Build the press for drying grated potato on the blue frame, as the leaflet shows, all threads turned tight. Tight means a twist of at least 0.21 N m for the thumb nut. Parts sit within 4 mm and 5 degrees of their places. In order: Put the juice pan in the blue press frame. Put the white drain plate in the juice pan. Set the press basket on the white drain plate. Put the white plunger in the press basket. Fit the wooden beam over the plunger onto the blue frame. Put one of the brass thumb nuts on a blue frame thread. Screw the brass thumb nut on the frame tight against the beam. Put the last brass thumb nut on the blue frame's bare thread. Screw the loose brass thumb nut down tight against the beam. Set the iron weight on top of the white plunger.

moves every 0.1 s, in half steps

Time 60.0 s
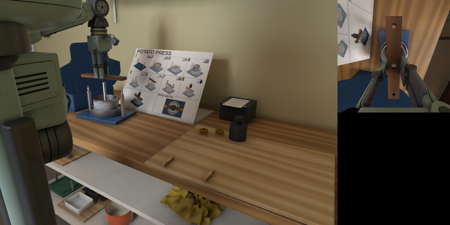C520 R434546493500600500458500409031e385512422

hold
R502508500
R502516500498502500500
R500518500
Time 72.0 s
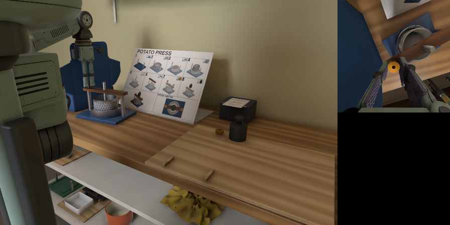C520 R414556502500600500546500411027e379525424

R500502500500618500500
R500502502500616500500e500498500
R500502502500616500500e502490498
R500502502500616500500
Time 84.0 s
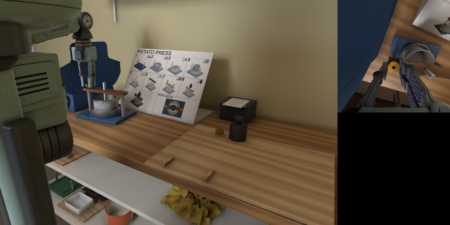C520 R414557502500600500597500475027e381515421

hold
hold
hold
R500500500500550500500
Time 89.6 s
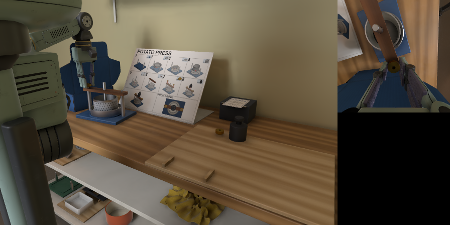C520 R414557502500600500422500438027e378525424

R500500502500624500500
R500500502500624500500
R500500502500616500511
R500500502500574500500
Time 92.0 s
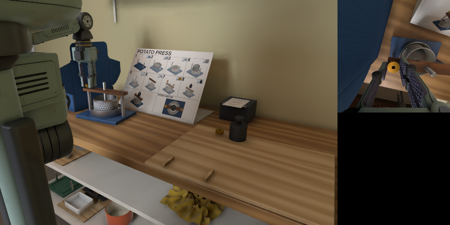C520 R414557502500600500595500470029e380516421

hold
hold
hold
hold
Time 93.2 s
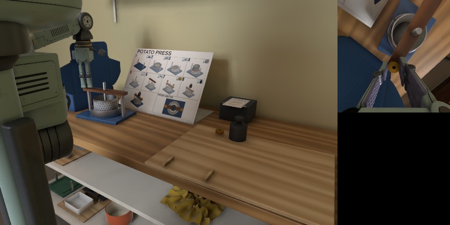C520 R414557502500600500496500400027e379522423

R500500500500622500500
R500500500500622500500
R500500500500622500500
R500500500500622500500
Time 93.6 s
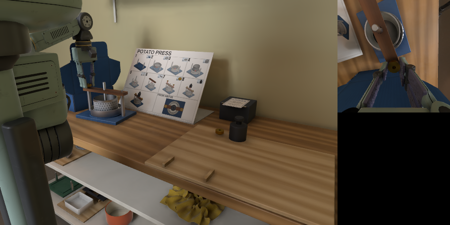C520 R414557502500600500420500439027e378525424

R500500500500620500500
R500500500500620500500
R500500502500616500511
R500498502500576500500
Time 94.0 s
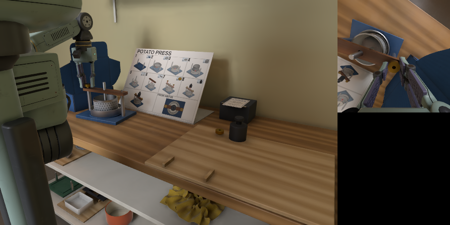C520 R414557502500600500401500516029e378528426

hold
R500500500
R500502500500500500500
hold
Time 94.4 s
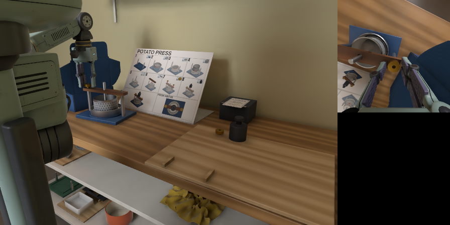C520 R414557502500600500402500522038e379528426

R500500500
hold
hold
R500500500500452500500
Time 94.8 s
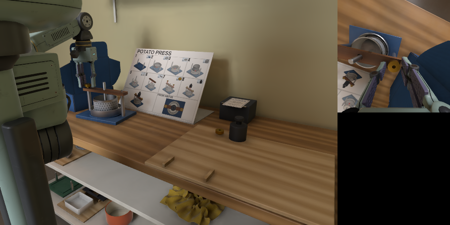C520 R414557502500600500402500519038e379528426

R500500500500402500500
R500500500500380500500
R500500500500378500500
R500500500500378500500
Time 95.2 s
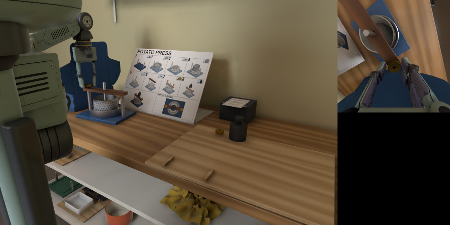C520 R414557502500600500421500439038e379526425

R500500500500376500500
R498500498500378500500
R500498500500376500500e504476492
R500500500500376500500
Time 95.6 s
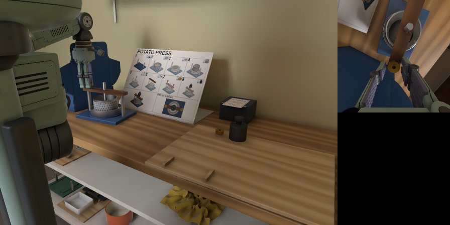C520 R414557502500600500497500400038e379523423

R500500500500380500500
R500500500500378500500
R500500500500376500500
R500498500500376500500
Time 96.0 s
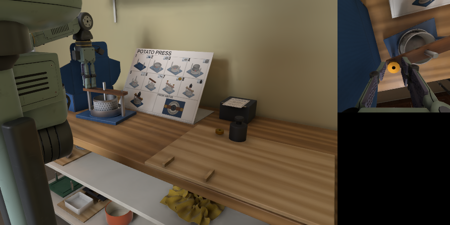C520 R414557502500600500567500426038e380518422

R500500500500384500479
R500500500500424500500
R500500500
hold
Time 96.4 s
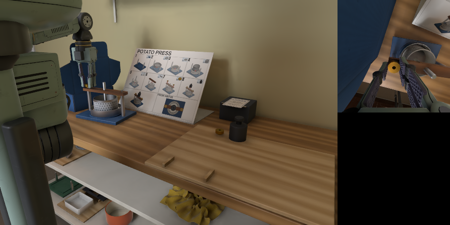C520 R414557502500600500596500473028e380516421

hold
hold
R502500498500500500500
hold
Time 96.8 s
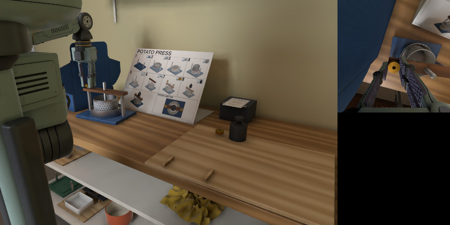C520 R414557502500600500596500473027e380516421

hold
hold
R502500498500550500500
R502500498500598500500
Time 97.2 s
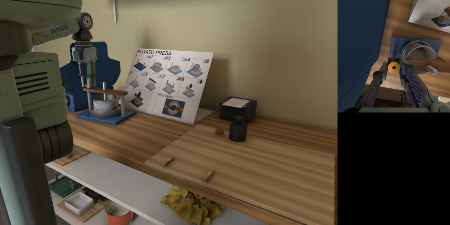C520 R414557503500600500588500452027e380516421

R502500498500622500500
R502500498500624500500
R502500498500626500500
R500500498500626500500
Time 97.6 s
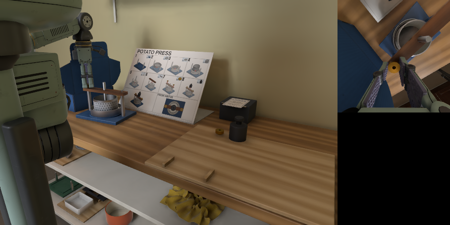C520 R414557502500600500520500402027e379521423

R500500500500626500500
R500500500500626500500
R500500500500626500500
R500500500500622500500
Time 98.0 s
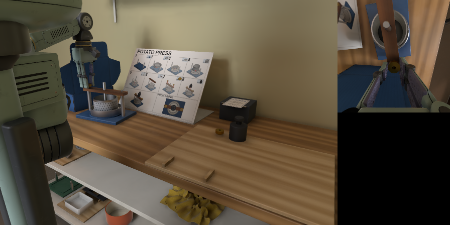C520 R414557502500600500436500423027e378525424

R498500500500620500500
R498500500500622500500
R498500502500624500500
R500500502500616500511
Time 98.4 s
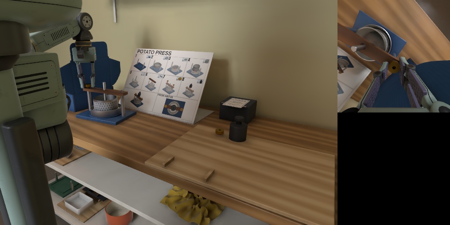C520 R414557502500600500400500499027e378528425

R500500502500576500500
R500498502500530500500
hold
R500500500
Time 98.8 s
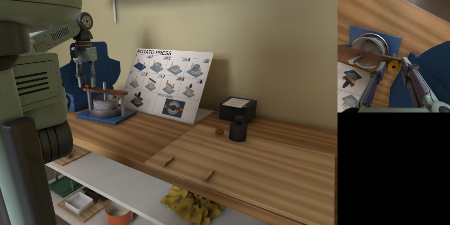C520 R414557502500600499402500522038e379528426

hold
hold
hold
R500500500500452500500
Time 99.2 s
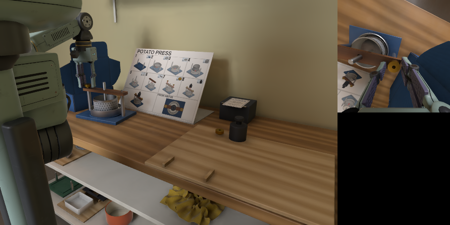C520 R414557502500600500402500519038e379529426

R500500500500404500500
R500500500500380500500
R500500500500380500500
R500498500500378500500
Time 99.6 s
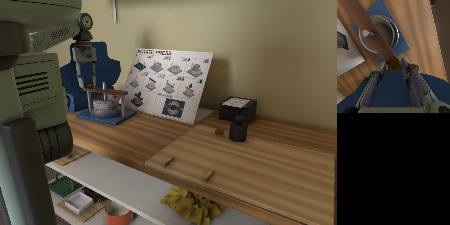C520 R414557502500600500421500439038e378526425

R500498500500376500500
R500500500500378500500
R500500500500378502500
R500500500500376500500e503476490
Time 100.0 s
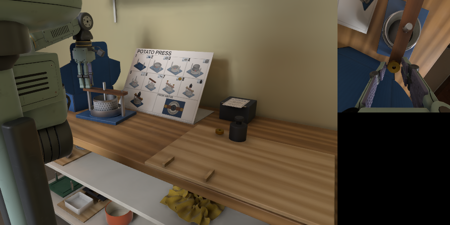C520 R414557502500600500495500400038e379523424

R500500500500378500500
R498500500500378500500
R500500500500380500500
R500500500500378500500
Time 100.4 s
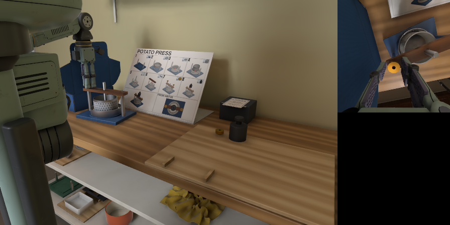C520 R414557502500600500574500433038e380519422

R500500500500384500479
R500500500500428500500
R500500500500472500500
hold
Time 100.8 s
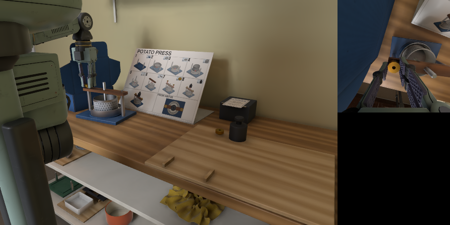C520 R414557502500600500596500471028e380516421

hold
hold
hold
hold
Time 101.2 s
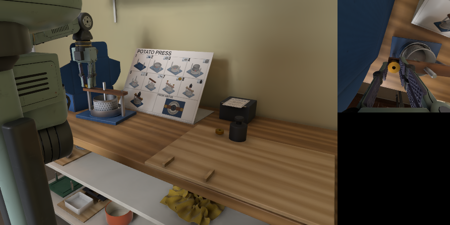C520 R414557502500600500596500470027e380516421

R502500500500500500500
hold
hold
R502500498500548500500
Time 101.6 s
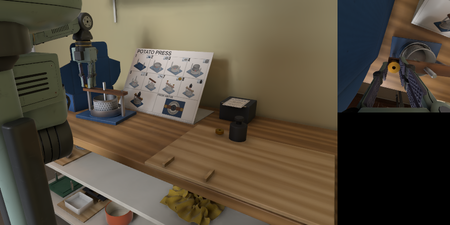C520 R414557502500600500595500468027e380516421

R502500498500598500500
R500500498500622500500
R500500500500622500500
R500500500500624500500
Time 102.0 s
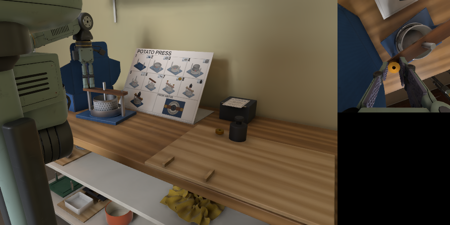C520 R414558502500600500539500408027e379520422

R500498500500622500500
R500498500500624500500
R500498500500624500500
R500498500500620500500
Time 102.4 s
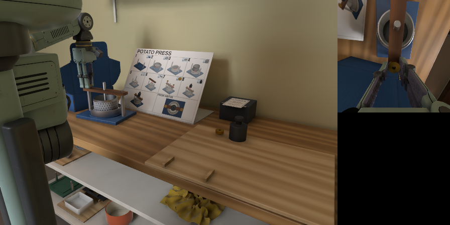C520 R414558502500600500453500411027e379524424

R500498500500620500500
R500498500500620500500
R500498502500622500500
R500498502500624500500
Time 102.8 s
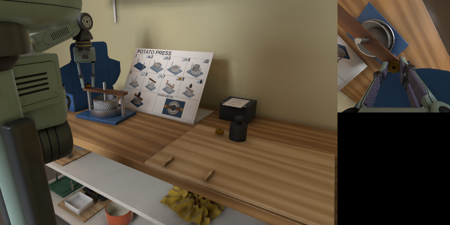C520 R414558502500600500402500479027e378527425

R500498502500614500511
R500498502500572500500
hold
R500498502500504500500
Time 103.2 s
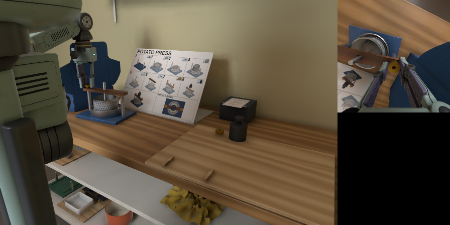C520 R414558502500600500402500522027e378529426

R500498502500500500500
hold
hold
hold
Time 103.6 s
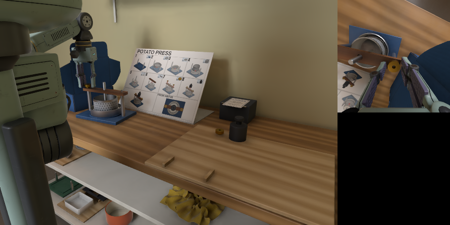C520 R414557502500600500402500522038e378529426

hold
hold
R500500500500456500500
R500500500500410500500
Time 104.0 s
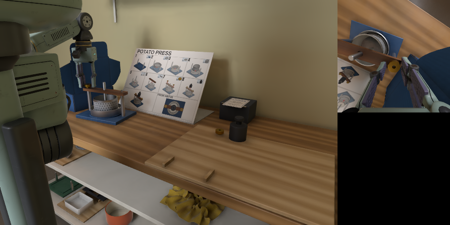C520 R414557502500600500400500502038e378528426

R500500500500388500500
R500500500500388500500
R500500500500388500500
R500500500500386500500
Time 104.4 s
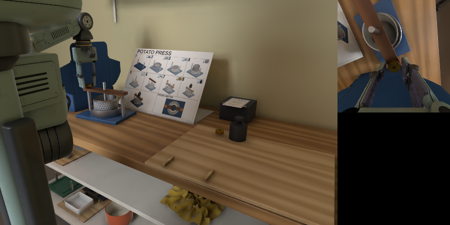C520 R414557502500600500429500429038e379526425

R500500500500388500500
R498498500500396500479
R500500500500432500500
R500500500500474500500
